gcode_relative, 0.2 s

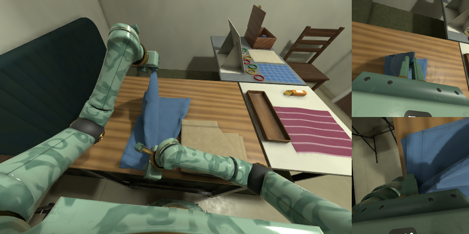R 276 146 800, -4 55 -84, 100 0 -5, 0. L 636 151 1045, 69 -13 -71, -12 -99 6, 9. Base. Camera 156 7 1325, 61 6 -79, 9 -100 0

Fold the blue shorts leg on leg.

T2 G91 G1 X13.8 Y-26.9 Z-13.7 A-0.4 B0.1 C-2.1 S7.4
